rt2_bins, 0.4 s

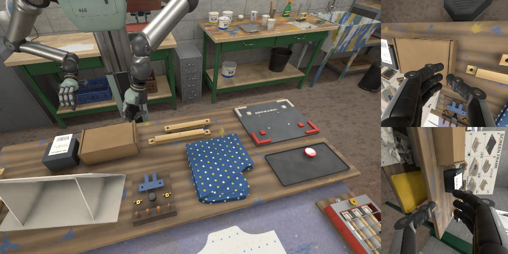R 344 -230 121, 87 -3 -50, 50 -1 87, 34, tips 0 -27 145, 23 25 147, 0 25 147, -23 25 147. L 565 95 164, 1 -35 -94, 0 94 -35, 6, tips 0 12 145, 23 -10 147, 0 -11 146, -23 -11 147. Base. Camera 1235 211 717, -69 15 -71, 23 97 -1

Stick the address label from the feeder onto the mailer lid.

0 192 127 120 129 128 129 186 128 128 128 128 128 128 128 128 128 128 128 128 129 128 128 128 128 128 242 128 128 128 128 128 128 128 128 128 128 128 128 128 128 128
